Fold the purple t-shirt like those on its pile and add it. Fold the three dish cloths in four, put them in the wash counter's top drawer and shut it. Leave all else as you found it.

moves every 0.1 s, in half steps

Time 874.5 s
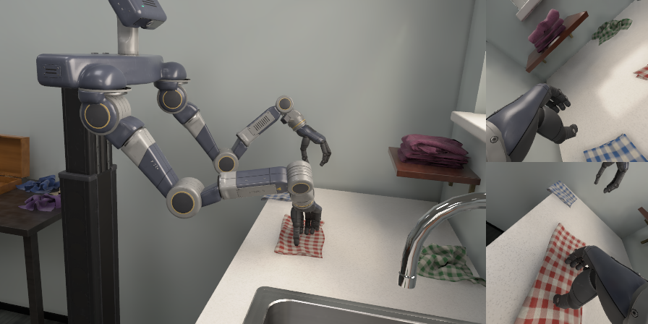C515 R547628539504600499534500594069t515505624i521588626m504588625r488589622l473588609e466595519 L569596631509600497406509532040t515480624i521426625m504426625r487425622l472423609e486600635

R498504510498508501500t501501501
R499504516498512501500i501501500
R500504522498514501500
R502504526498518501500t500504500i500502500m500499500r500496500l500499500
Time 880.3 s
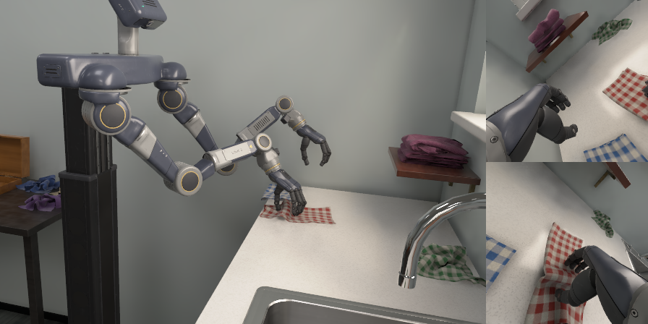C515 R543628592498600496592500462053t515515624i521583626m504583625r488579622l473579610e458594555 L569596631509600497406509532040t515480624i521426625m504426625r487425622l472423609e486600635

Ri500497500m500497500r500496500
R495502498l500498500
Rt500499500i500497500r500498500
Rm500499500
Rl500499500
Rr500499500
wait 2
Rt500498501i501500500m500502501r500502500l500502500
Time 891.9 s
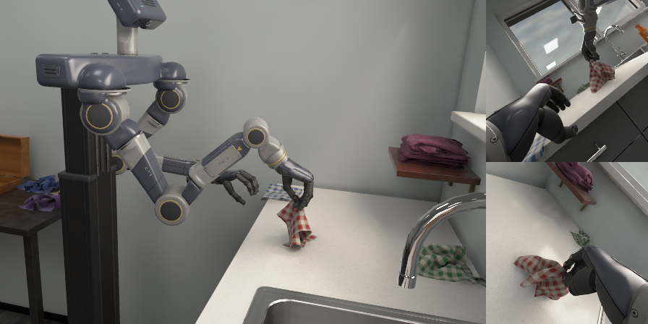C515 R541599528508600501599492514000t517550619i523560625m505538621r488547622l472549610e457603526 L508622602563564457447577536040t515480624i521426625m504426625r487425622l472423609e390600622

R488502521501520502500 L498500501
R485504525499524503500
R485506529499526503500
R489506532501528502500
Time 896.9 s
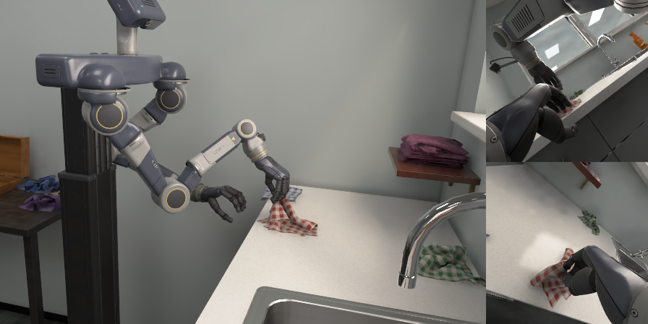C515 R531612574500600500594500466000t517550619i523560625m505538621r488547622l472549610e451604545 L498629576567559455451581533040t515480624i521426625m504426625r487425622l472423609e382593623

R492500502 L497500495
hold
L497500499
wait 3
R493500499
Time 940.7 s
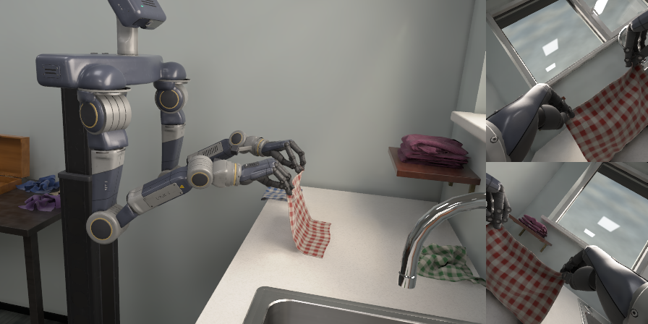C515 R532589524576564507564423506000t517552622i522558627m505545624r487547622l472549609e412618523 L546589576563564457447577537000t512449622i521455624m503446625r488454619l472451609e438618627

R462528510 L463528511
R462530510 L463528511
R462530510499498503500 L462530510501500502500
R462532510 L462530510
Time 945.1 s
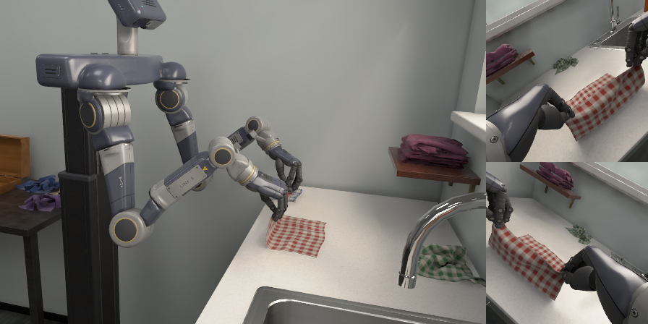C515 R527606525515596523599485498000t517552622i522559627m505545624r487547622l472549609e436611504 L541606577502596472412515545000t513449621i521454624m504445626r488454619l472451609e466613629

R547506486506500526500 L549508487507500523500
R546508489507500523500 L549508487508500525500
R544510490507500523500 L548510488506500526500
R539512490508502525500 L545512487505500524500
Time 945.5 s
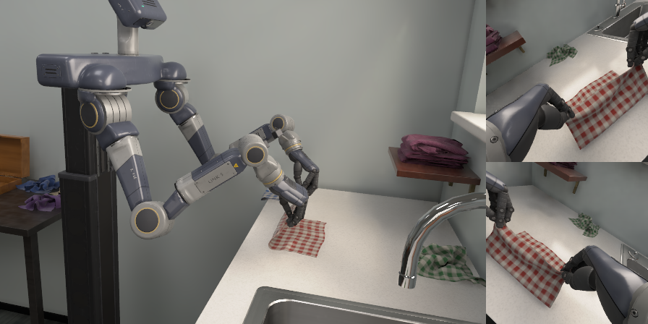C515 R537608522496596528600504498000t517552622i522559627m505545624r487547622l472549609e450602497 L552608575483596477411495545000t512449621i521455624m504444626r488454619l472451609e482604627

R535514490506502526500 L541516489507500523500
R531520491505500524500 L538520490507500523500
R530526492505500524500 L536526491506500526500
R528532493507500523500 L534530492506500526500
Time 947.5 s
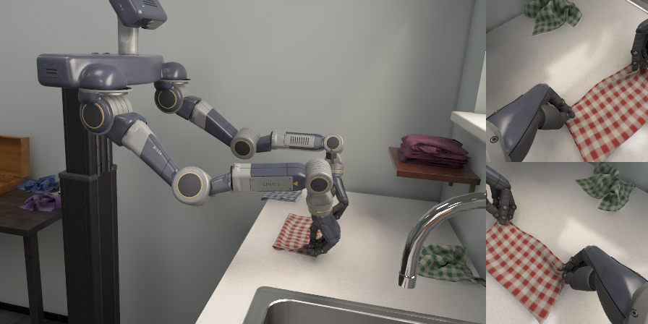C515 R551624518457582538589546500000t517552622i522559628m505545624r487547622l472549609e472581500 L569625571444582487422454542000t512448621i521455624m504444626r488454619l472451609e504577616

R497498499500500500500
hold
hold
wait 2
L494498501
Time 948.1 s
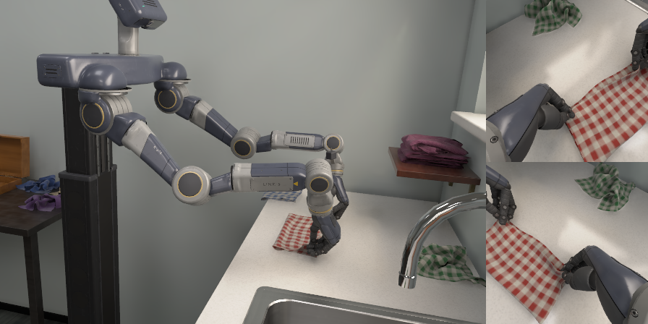C515 R552624518457582538589546500000t517552622i522559628m505545624r487547622l472549609e473581500 L569625570444582487422454542000t512448621i521455624m504444626r488454619l472451609e504577616

hold
L495498503
hold
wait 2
Rt503525484i497474488m500494496r500502500l500502500 Lt507475484i498516491m500510494r500498501l500499500
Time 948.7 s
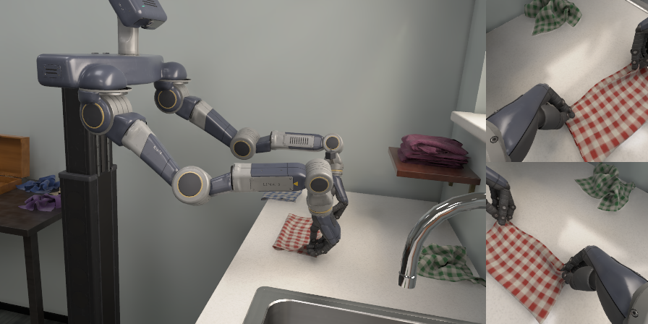C515 R552624518457582538589546500000t517552622i522559628m505545624r487547622l472549609e473581500 L568625571444582487422454542000t512448621i521455624m504444626r488454619l472451609e504578616

Rt500506495i498489496m499505499r500508500l499507501 L497498499498500501500t505493495i499502498m500502497r499491502l499493501
R496500502t499483502i499504499m499515501r499515501l500516501 Lt503516502i501486501m500492499r499487502l500484501
Rt498476503i500507498m499520502r500519501l500518500 Lt503524504i501480502m501490500r500483501l500482500
Rt498471504i499506497m500521503r500512500l501512499 Lt504528505m501491500l501488499
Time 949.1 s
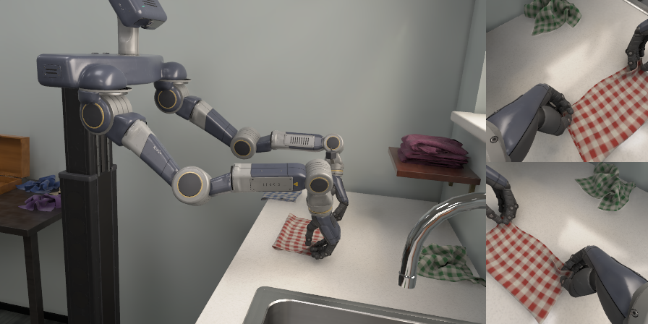C515 R551625518457582538589546500011t516536623i522564626m504561625r487564622l472566610e472581500 L569625570444582487422454542011t514464623i522441625m504436625r488438621l472434610e504578616

Ri499505499m500513501 Lt504519503i500487502m500495500r500492500
Rt500495501i499502500m500504501 L497496499500502500500t501505500m500499500
Rm500500501
Rt500503500i500499500m500498500 Lt499498500
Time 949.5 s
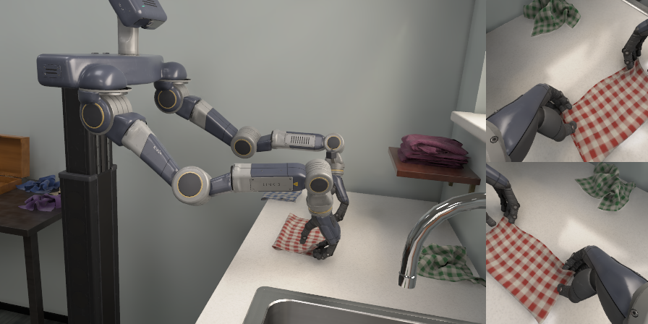C515 R551625518457582538589546500025t515527625i521567625m504567625r487566622l472569609e472581500 L569625570444582487423454543025t515473624i521434626m504433625r488433621l472431609e505577616

L496500502
hold
hold
R498498501499498498500 L496498502498500496500
R498498501500498496500 L498498501497500495500
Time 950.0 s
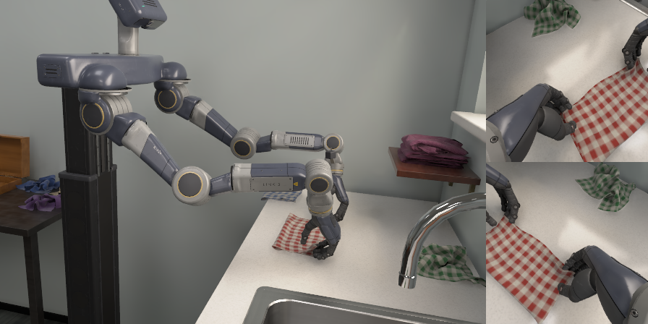C515 R552625518458583537589545501024t515527624i521566625m504567625r487566622l472569609e472581500 L569625570445583487422455543025t515473624i521434626m504433625r488433621l472431609e504578616

R500498500497500490500 L500498500497500490500
R502498499496502487500 L500496500497500486500
R502496499496500482500 L503498501496498482500
R504496498496500478500 L504496500494498478500
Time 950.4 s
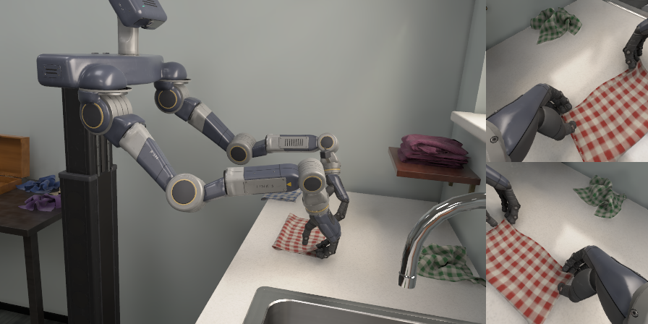C515 R553624518468588535594535499024t515527624i521566625m504567625r487566622l472569609e469585499 L571625570455588484417466544025t515473624i521434626m504433625r488433621l472431609e501583618

R507498496494500474500 L506496499494500474500
R509498496494500474500 L508496498494500474500
R509496496495500476500 L509496500493500477500
R509496496493500477500 L510498502493500477500
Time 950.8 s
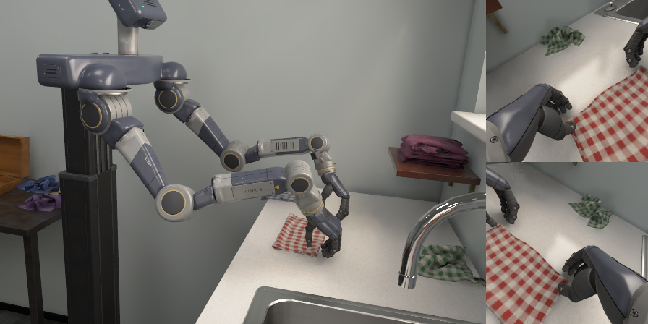C515 R556624516485594531599516498024t515527624i521566625m504567625r487566622l472569609e463592498 L573624570472594480412484545025t515473624i521434626m504433625r488433621l472431609e496591621

R512496497492500475500 L512498501494500474500
R514496493494500474500 L514494497494500474500
R516494492495500476500e482514495 L514490497494500474500
R515490490495500476500 L515490499493498477500
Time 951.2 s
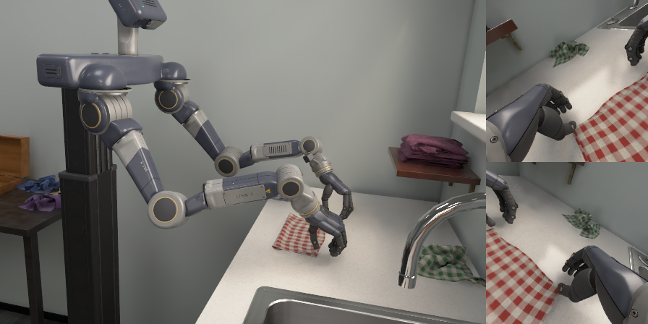C515 R561623515503596526600498498024t515527624i521566625m504567625r487566622l472569609e458597498 L578623569491597475411503545025t515473624i521434626m504433625r488433621l472431609e491596622

R510488493494500478500 L510490502495500480500
R501484493497500484500 L504484503497500484500
R497480495497500490500 L497480504497500490500
R495476494499500494500 L496476502497500495500
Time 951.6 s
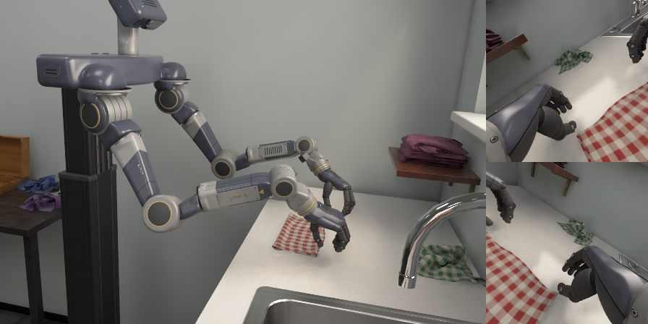C515 R562620513513596524599487498024t515527624i521566625m504567625r487566622l472569609e455599498 L579620569501596473412513545025t515473624i521434626m504433625r488433621l472431609e488599623

R495472494 L495472503498500496500
R494468492499500498500 L495466503498500496500
R494466492498500496500 L495468503498500496500
R493472495498500496500 L492472502
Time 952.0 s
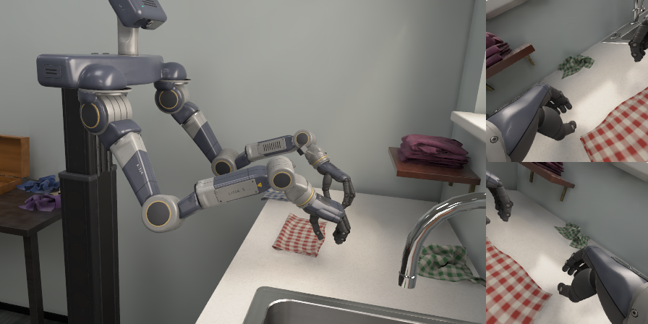C515 R561613511515596523599485498024t515527624i521566625m504567625r487566622l472569609e455598497 L579613570503596472412516545025t515473624i521434626m504433625r488433621l472431609e488599624

R495478498 L492480502501500497500e505494506
R497486499 L496488502
R497494499 L498494501
hold
hold
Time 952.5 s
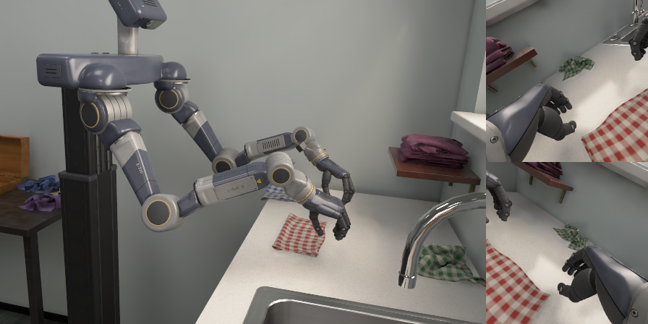C515 R561611511516596523599484498024t515527624i521566625m504567625r487566622l472569609e455598496 L578611570504596472412517545025t515473624i521434626m504433625r488433621l472431609e488599625

hold
R493496499501500497500t500493500i500507500m500506500r500507500l500507500 L496498500500502500500t500495500i500506500m500505500r500504500l500505500
R489496496500500496500 L494496501500506500500
R482496491497500495500t500495500m500505500 L489496501502512499500i500507500m500505500r500504500l501505500
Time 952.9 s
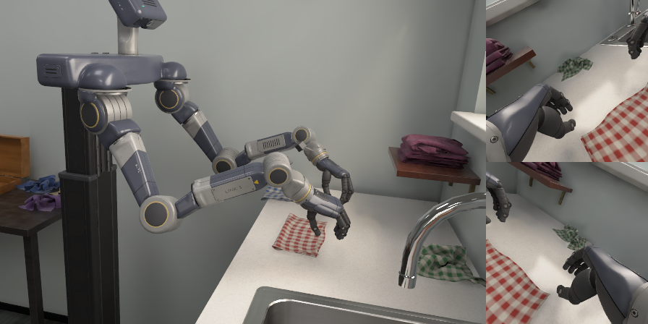C515 R560611510518596523598482498036t515521624i521572625m504572625r487573622l472575609e454599496 L578611570503596472414517548016t515469624i521439626m504438625r488437621l472436609e489599625

R473496486496500493500 L487496500504516498500t500496500i500507499m500505500r500504500l501505500
R461494484497500490500 L483496497505522497500t500496500i500507499m500505500r500504500l500505500
R453492481497498488500 L480494496508528498500t500496500i500506500m500505500r500504500l500505500
R447494479496498487500 L479494497508530498500t500496500i500504500m500505500r500504500l500505500
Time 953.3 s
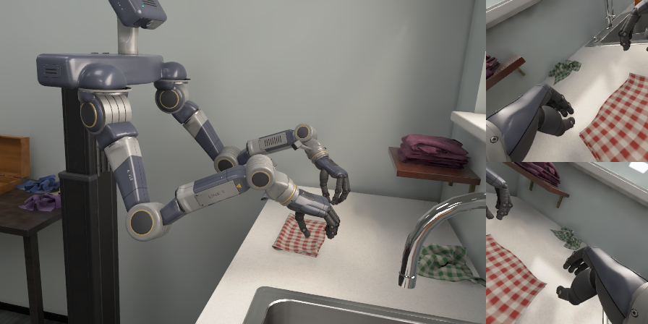C515 R551610506525595520597474500037t515521624i521573625m504573625r487573622l472576609e446604497 L574610569500597477424515563005t515464624i521446626m504444625r488441621l472442609e490597626

R446496480495498485500 L477496498508532498500t500496500i500504500m500505500r500504500l500505500
R442496482493498486500 L477496498508534498500t500496500m500505500r500504500l500504500
R441496484493498486500 L477496498507534496500t500495500r500504500
R440498487495498485500 L477498498507532496500m499500500r500505500
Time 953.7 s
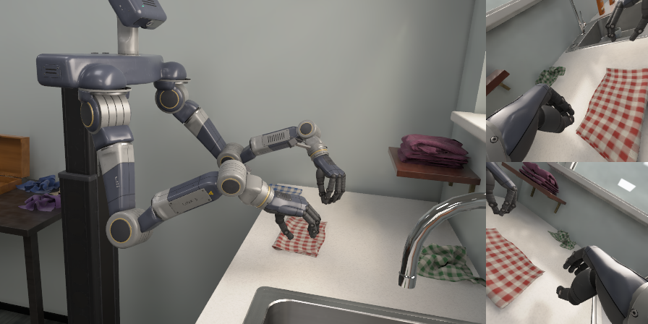C515 R539609502536592516593463502037t515521624i521573625m504573625r487573622l472576609e433611501 L569610569497599483443512581000t515460625i522449626m504449625r488446621l472447609e493595627

R440498487496498487500 L479498497508532498500t501490497i499506498m500503499
R438500488496500487500 L479496497508534498500t503477489i498513494m500507496r500502500
R437500491495498485500 L479498497508534498500t503473487i498516493m501508496
R437500495495498485500 L479498497508532498500t503483493i499511495m501504498
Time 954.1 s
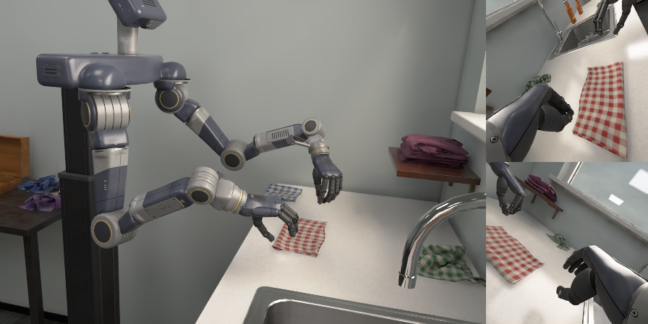C515 R527609499547587513588452504037t515521624i521573625m504573625r487573622l472576609e420616511 L565610568495599490465507593000t514455623i520448626m504451624r487449621l472447609e496591627

R436502496495500485500 L479498497505532497500t502494498i500507498m500501500
R435506499497500484500 L477502498504532498500t501501500i501503499m499500500
R433508499498500483500 L478504500503532496500
R431512500497500481500 L479506499503534496500t500500499i500502499
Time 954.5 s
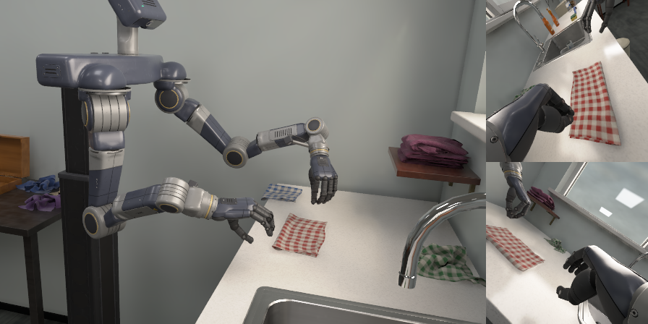C515 R513610498558581511581442505037t515521624i521573625m504573625r487573622l472576609e408618528 L561611568496600495489505599000t514459624i521451625m503451625r487449621l472447609e498589626

R429518501497500481500 L479510499503534496500
R428522502497502481500 L479514499503532496500m501500500
R427524505497502481500e480474587 L481516498502532495500
R427526507498500483500e491472578 L481516498502532495500
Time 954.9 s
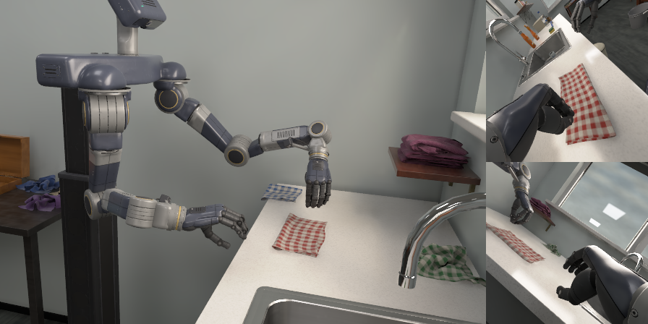C515 R497614499569572509572430505037t515521624i521573625m504573625r487573622l472576609e401613549 L557614568498600497514503599000t513460624i521452625m504450625r487449621l472447609e499587625

R432526507498500483500e497474562 L482516500503528496500
R444524508498500487500e505478547 L484514499504524498500i501499500
R454518507497500490500e510484533 L488510499501518497500
R469512504499498494500 L493506499501512497500
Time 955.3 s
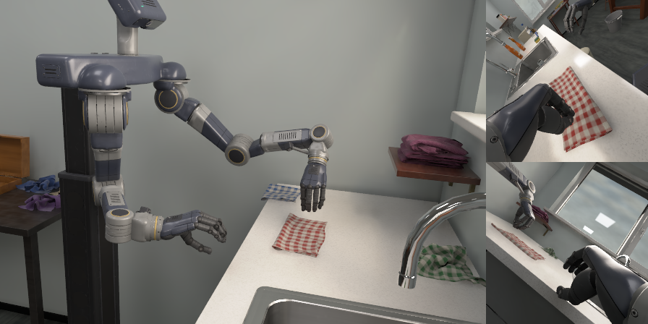C515 R486618500576565507564424506037t515521624i521573625m504573625r487573622l472576609e401608561 L554617568500600499531501595000t514460624i522452625m504450625r487449621l472447609e500586624

R481508503501498497500 L494504501502508499500i500498500
R492504502
R496502500
hold
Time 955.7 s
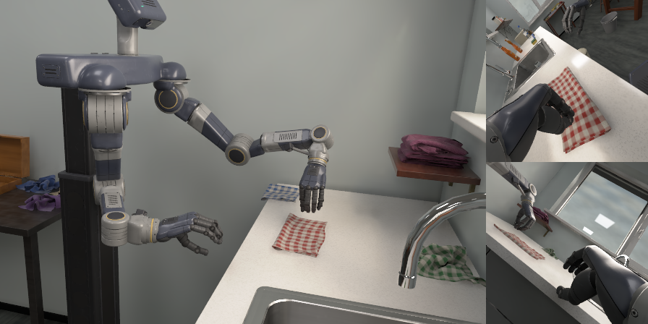C515 R485619500576564508564423506037t515521624i521573625m504573625r487573622l472576609e402607562 L554617568500600500533500594000t514460624i521452625m504450625r487449621l472447609e500585623

hold
R498498501499500498500
hold
R498500501
L499498498
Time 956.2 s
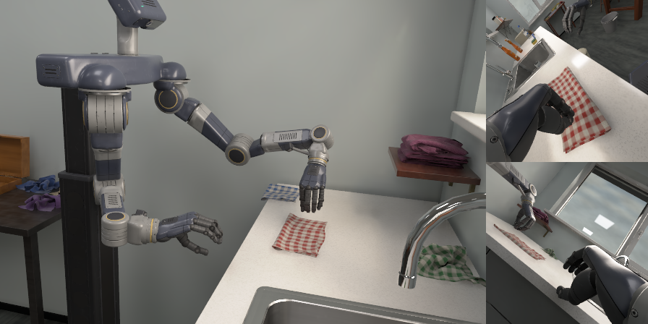C515 R485619500577564508563423506037t515521624i521573625m504573625r487573622l472576609e402607562 L554617568500600500533500594000t514460624i521452625m504450625r487449621l472447609e500585623

hold
hold
hold
L496506502
L496514502
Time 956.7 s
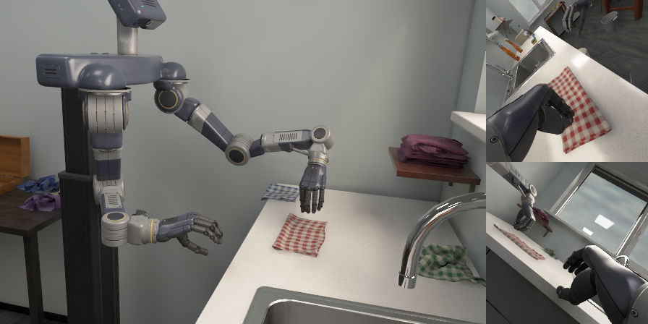C515 R485619501577564508563423506037t515521624i521573625m504573625r487573622l472576609e402607562 L554618567500600500533500594000t514460624i521452625m504450625r487449621l472447609e500585623

L496522502t501497498
L498526501i501498500
L498528501
L496526500t500497499
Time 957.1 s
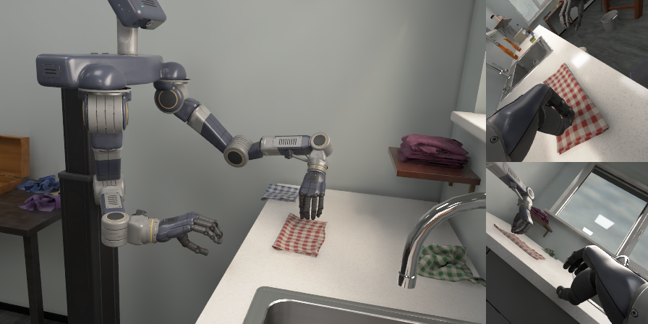C515 R485619500577564508563423506037t515521624i521573625m504573625r487573622l472576609e402607562 L554624568500600500533500594000t514460623i522452625m504450625r487449621l472447609e499587623

L496522500
L498516501
L498508501
hold
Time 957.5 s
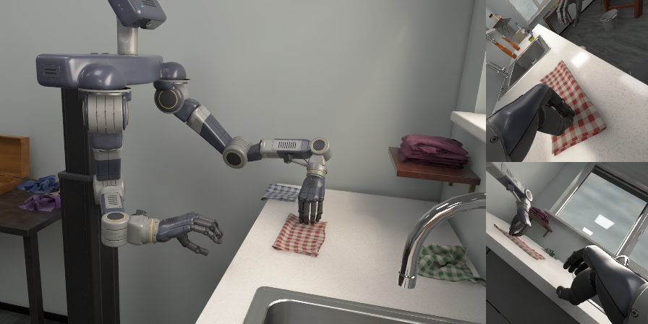C515 R485619501577564508563423506037t515521624i521573625m504573625r487573622l472576609e402607562 L554627568500600500533500594000t513461623i522452625m504450625r487449621l472447609e498588623

Lt502483494i499507497m500504498r500504500l500504500
Lt505469485i498515492m500508496
Lt506463480i497518490m501510495
L498500501i498519490
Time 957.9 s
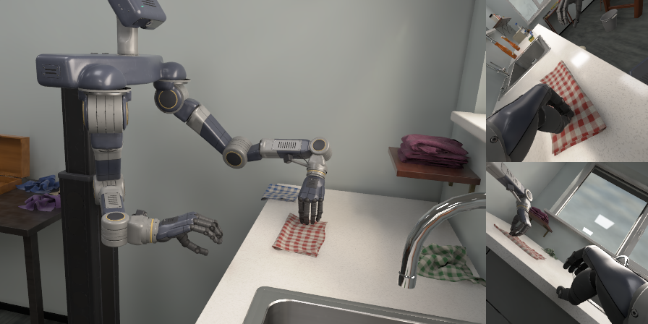C515 R485619501577564508563423506037t515521624i521573625m504573625r487573622l472576609e402607562 L554627568500600500533500594000t512454621i520452625m506449626r487453621l472451609e498588623

L498502501m501511494
L498504501t507469481i498521489
L497504499
L497506499t507468482
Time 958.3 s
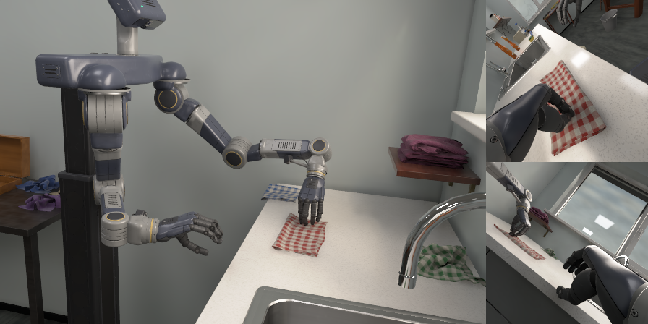C515 R485619501577564508563423506037t515521624i521573625m504573625r487573622l472576609e402607562 L554628568500600500533500594000t513453621i521452625m507448626r487453621l472451609e498588623

hold
Lt507469481
Lt507469481i497521489
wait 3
L496504502m498513493
L495504503
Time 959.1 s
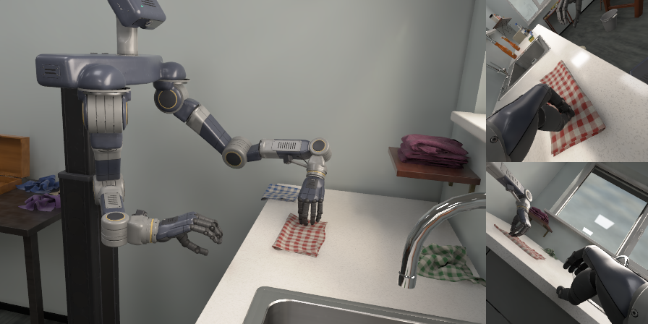C515 R485619501577564508563423506037t515521624i521573625m504573625r487573622l472576609e402607562 L554628568500600500533500594000t513452622i521452625m506448626r487453621l472451609e498588623

L493504504500496500500
L490504503500492500500
L486504503500490500500t508469481
L482504504503486501500m500513493
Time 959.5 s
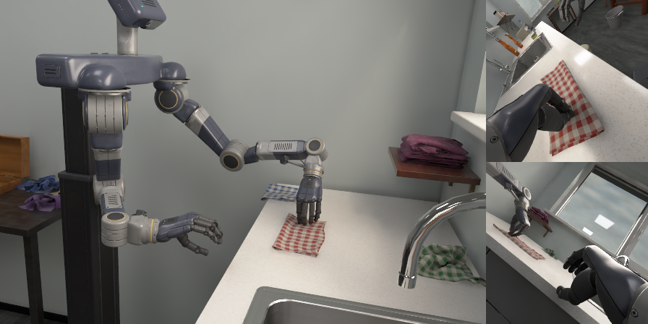C515 R485619500577564508563423506037t515521624i521573625m504573625r487573622l472576609e402607562 L552628568501600499527501596000t512452622i521453625m505448626r487453621l472451609e496591624

L478504504503482501500
L473506504500480500500
L470506503500476500500
L468506502501474502500
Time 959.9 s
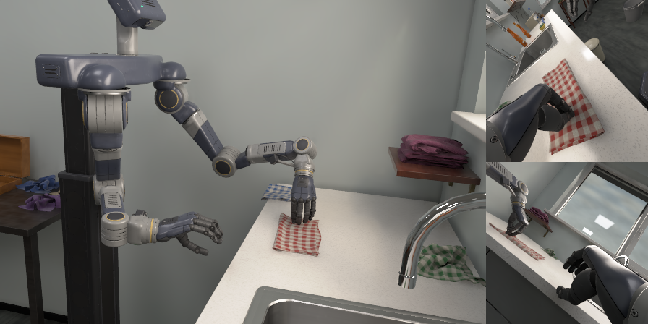C515 R485619501577564508563423506037t515521624i521573625m504573625r487573622l472576609e402607562 L547628568501600500511500599000t513452622i521453625m505448626r487453621l472451609e489598627

L467506501501474502500
L468506498501474502500
L468506498501474502500
L467506496501472502500
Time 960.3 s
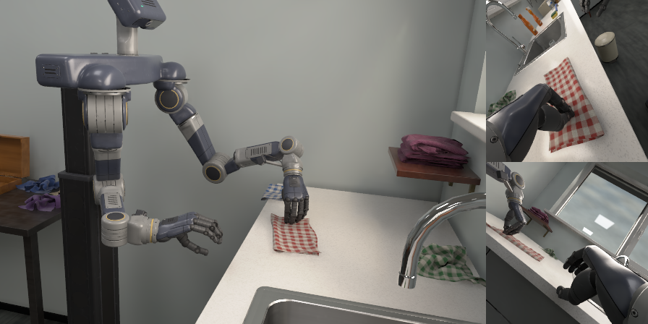C515 R485619501577564508563423506037t515521624i521573625m504573625r487573622l472576609e402607562 L541628568501600500492500600000t513452622i521453625m505448626r487453621l472451609e481605628

L466506494501472502500
L467506492501474502500
L468506489501474502500
L467506487501474502500
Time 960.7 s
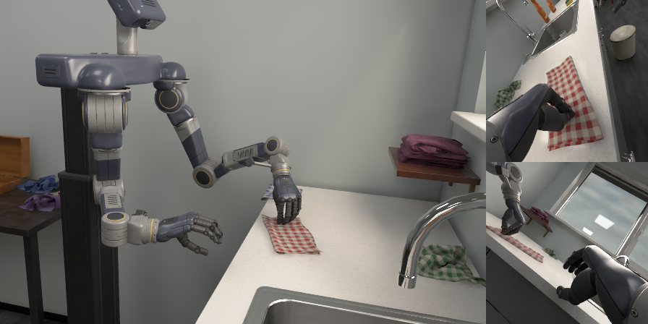C515 R485619501577564508563423506037t515521624i521573625m504573625r487573622l472576609e402607562 L535628566501600500472500596000t513452622i521453625m505448626r487453621l472451609e472610628

L467506487501474502500
L468506485501474502500
L470506484501472502500
L472506483501472502500
